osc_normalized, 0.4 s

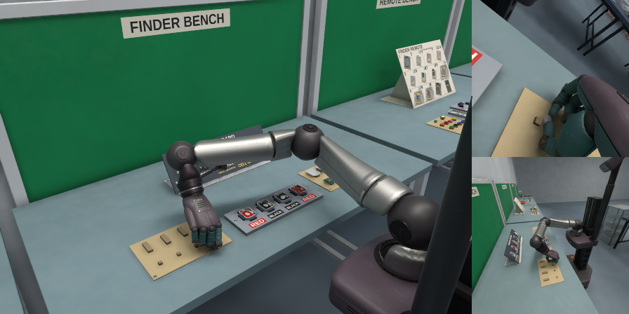R 410 308 0, 1 5 -100, -100 7 0, 1, tips 18 34 106, 19 57 107, 7 43 68, -10 40 61, -21 39 55. Base. Camera -222 682 625, 72 -53 -46, -60 -80 -1

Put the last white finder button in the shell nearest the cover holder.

[-0.003, 0.002, 0.040, 0.000, 0.000, 0.000, 0.99, 0.000, 0.000, 0.000, 0.000, 0.000, 0.000, 0.000, 0.007, -0.012, 0.000, 0.000, 0.000, 0.000, 0.008, -0.007, 0.000, 0.000, 0.000]
